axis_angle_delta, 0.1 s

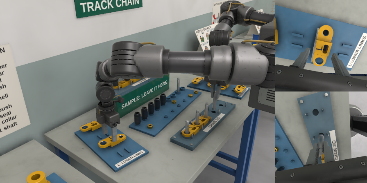R 384 -112 114, 1 0 -100, -100 -5 -1, 15. L 593 410 64, 0 0 -100, -99 14 0, 62. Base. Camera -112 947 667, 64 -65 -42, -73 -68 -4

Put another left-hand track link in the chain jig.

right position: 0.0 0.0 0.1; rotation: 0.14 -0.98 0.13 0.1; gripper: 0.0
left position: 0.0 -0.1 -1.2; rotation: 0.71 -0.70 0.00 0.5
base: 0.0 0.0 0.0
